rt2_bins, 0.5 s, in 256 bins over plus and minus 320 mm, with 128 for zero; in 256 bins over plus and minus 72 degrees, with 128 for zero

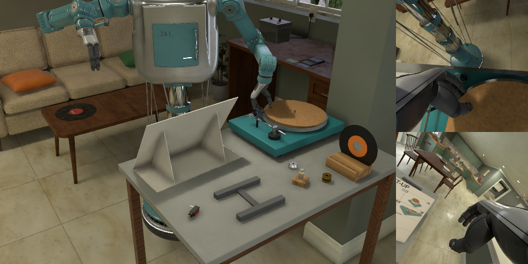R 437 -293 430, 17 4 -98, 95 25 18, 44, tips 15 17 124, 21 77 125, 4 77 125. L 157 414 108, 9 50 -86, 16 85 50, 25, tips 15 -28 124, 21 -69 125, 4 -66 125. Base. Camera 1860 20 904, -88 4 -47, 5 100 -1

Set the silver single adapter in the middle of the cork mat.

0 128 128 128 128 128 128 137 128 128 128 128 128 128 128 128 128 127 120 144 121 130 128 196 128 128 128 128 128 128 128 128 128 128 128 128
